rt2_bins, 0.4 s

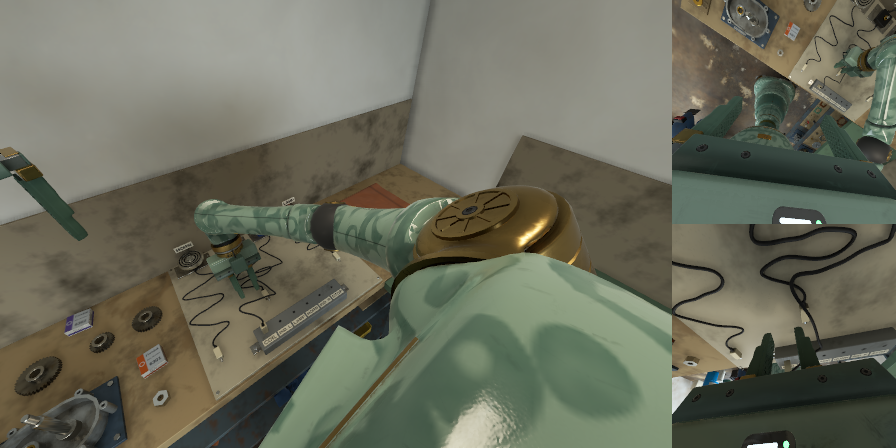R 470 -263 61, -33 13 -94, -33 -95 -1, 30. L 409 -24 462, 0 0 -100, 0 -100 0, 110. Base. Camera 73 -70 649, 39 -61 -69, -84 -54 0

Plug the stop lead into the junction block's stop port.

0 125 117 108 128 128 128 186 128 128 128 128 128 128 0 128 128 128
